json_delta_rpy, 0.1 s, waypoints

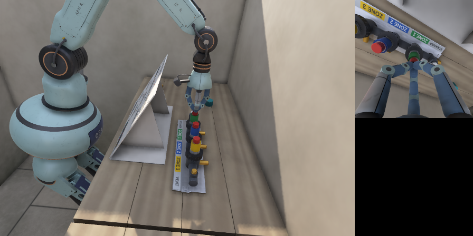R 446 -17 139, 1 -1 -100, 5 100 0, 0, tips 0 -9 146, 7 2 145, -5 2 145. Base. Camera 370 -713 521, 1 85 -53, 100 4 8

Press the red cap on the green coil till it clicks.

{"arm": {"position": {"x": -0.2, "y": -0.1, "z": -16.0}, "rotation": {"roll": 0.3, "pitch": 0.3, "yaw": 0.8}, "thumb": {"thumb_x": 0.0, "thumb_y": 5.9, "thumb_z": -2.6}, "index": {"index_x": -7.7, "index_y": -3.0, "index_z": -3.0}, "middle": {"middle_x": 7.0, "middle_y": -4.2, "middle_z": -3.3}}}
